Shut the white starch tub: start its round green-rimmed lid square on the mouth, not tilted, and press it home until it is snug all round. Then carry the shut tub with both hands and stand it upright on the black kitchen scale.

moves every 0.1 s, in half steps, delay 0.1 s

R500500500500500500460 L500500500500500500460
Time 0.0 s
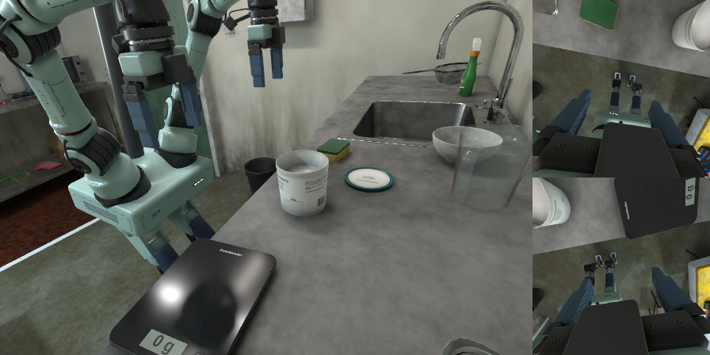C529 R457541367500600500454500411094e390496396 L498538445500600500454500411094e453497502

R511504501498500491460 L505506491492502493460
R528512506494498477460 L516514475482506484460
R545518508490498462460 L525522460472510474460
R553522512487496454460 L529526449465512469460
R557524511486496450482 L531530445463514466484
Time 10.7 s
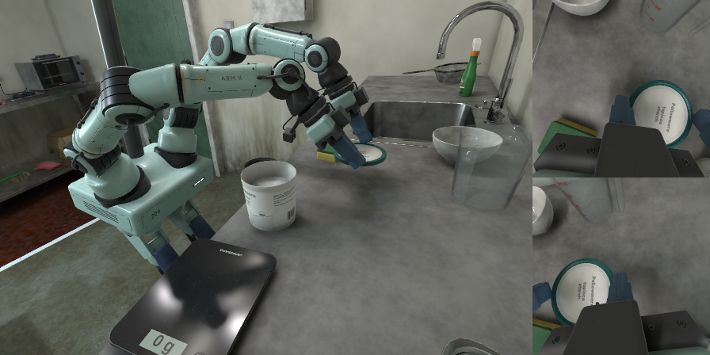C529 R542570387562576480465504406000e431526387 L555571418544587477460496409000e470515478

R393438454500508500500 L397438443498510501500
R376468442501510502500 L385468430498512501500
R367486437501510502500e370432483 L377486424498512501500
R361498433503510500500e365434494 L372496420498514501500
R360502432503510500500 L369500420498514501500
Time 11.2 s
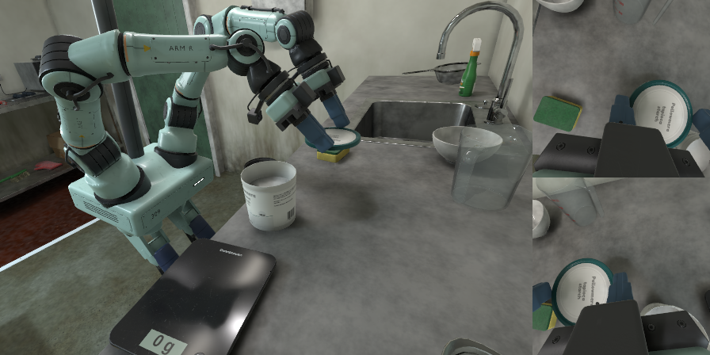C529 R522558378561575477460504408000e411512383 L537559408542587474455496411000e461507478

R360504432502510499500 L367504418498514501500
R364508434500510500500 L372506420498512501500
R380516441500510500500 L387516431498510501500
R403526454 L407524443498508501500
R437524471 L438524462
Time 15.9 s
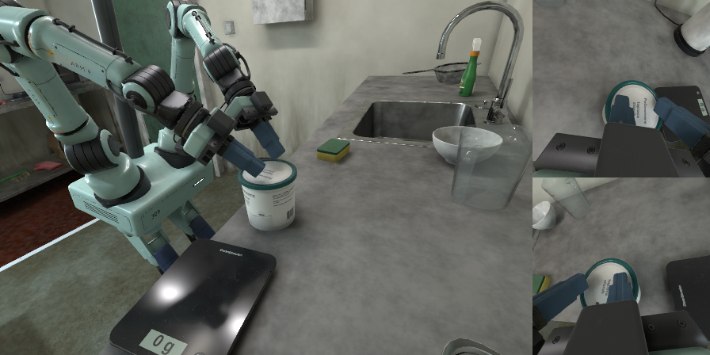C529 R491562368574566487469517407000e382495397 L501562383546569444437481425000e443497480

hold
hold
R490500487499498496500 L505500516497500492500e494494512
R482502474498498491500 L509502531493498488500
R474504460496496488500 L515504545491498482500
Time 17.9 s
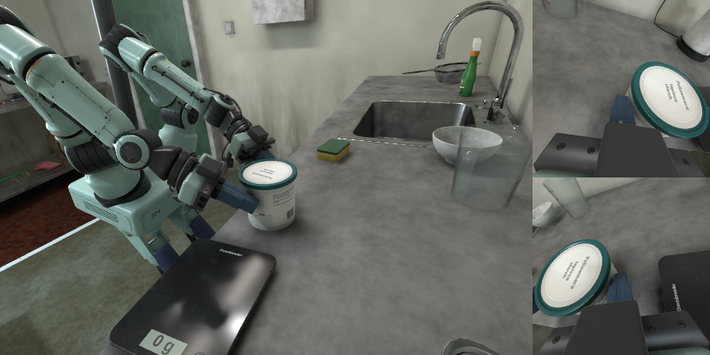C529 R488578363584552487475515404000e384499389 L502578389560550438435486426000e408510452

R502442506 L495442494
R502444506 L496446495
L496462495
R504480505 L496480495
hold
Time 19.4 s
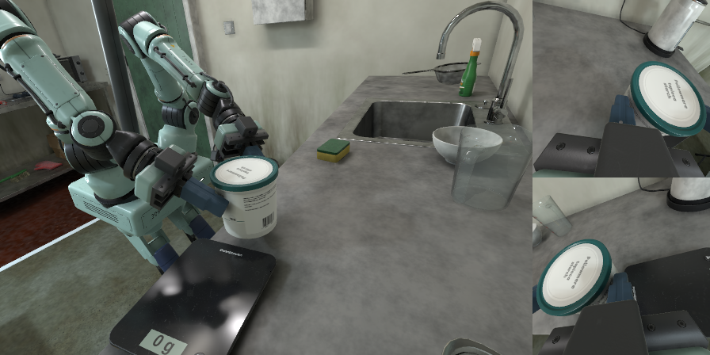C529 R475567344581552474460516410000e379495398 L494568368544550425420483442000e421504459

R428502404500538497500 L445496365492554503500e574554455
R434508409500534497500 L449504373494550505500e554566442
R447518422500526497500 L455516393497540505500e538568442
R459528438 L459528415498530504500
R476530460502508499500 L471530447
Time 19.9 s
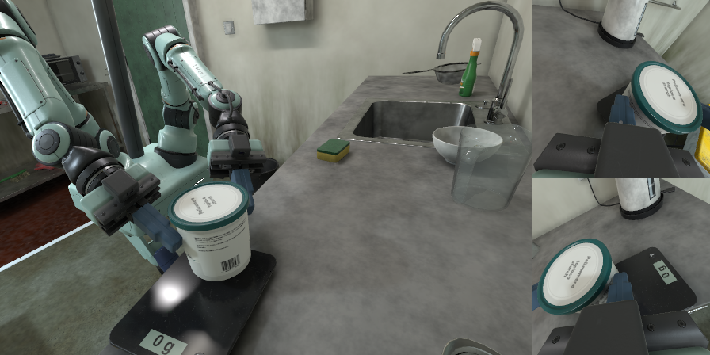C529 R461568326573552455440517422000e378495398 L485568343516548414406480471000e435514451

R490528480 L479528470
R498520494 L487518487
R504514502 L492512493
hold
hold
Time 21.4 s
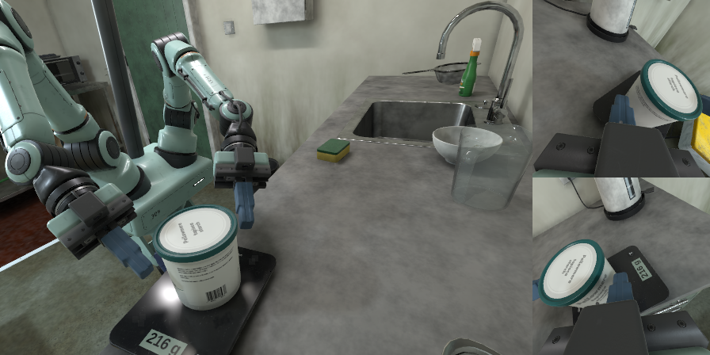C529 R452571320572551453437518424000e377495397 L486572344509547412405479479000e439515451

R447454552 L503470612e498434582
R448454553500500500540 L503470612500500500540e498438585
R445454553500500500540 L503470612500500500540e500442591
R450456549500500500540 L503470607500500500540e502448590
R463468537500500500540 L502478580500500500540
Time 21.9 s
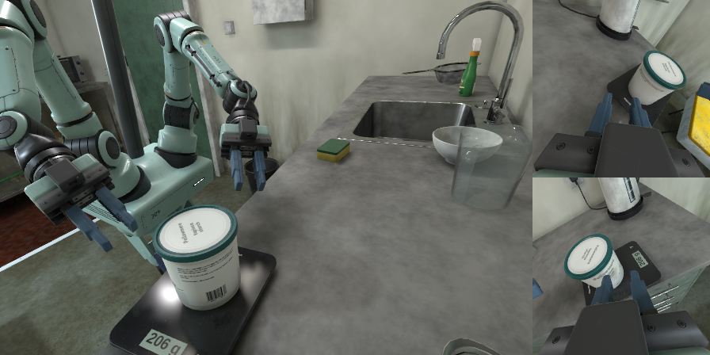C529 R442562330572551452437518424040e376490414 L486566365509547412405479479041e439503467

R479480522500500500539 L500488546500502500539
hold
L500500503501500502500
R500500500
hold
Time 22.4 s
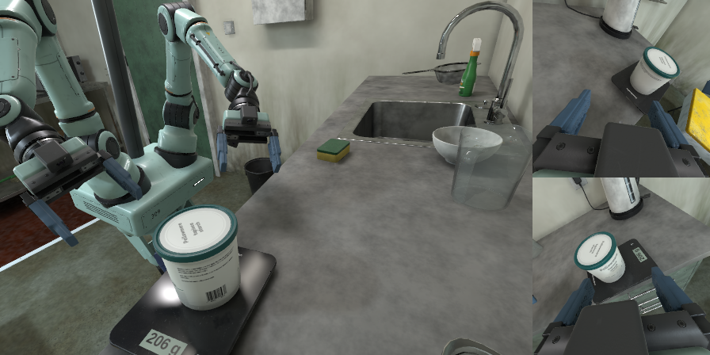C529 R437558335572551452437518425094e375488423 L487564374509547412405479479094e440498475

L500500500500500500500
hold
hold
hold
hold
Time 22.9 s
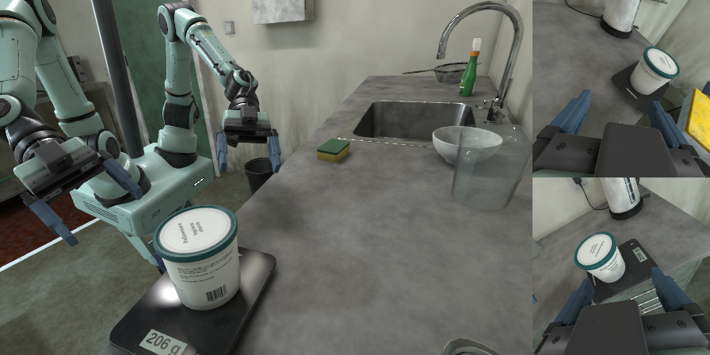C529 R437558335572551452437518424094e375488423 L487563374509547412405478479094e440498475

hold
hold
hold
hold
hold
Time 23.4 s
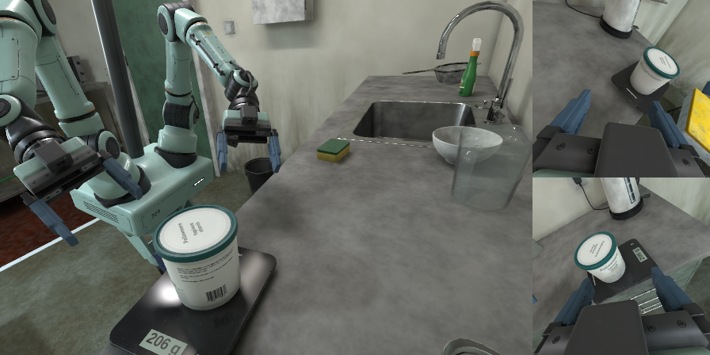C529 R437558335572551452437518424094e375488423 L487563374509547412405478479094e440498475

done
